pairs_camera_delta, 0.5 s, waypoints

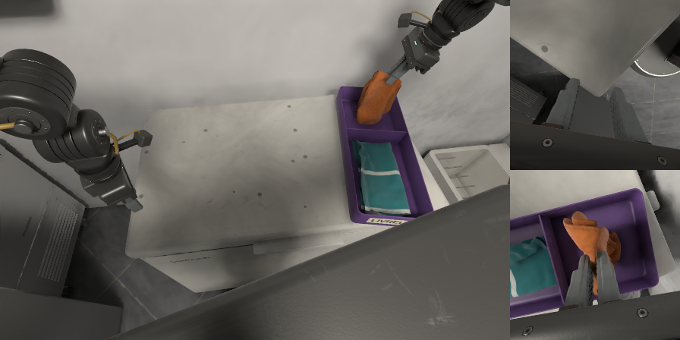R 387 -264 714, -33 43 84, 11 -87 48, 7. L -266 62 542, 0 54 84, 54 71 -45, 36. Base. Camera 1492, 0 -54 -84

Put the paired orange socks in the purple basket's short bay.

R: position x=-4 y=+79 z=+28 rotation rx=-3.9 ry=+1.7 rz=+0.3 grip=-1 | L: position x=+0 y=+0 z=+1 rotation rx=-0.1 ry=-0.1 rz=+0.1 | base forward=+0 left=+0 turn_left=+0.0
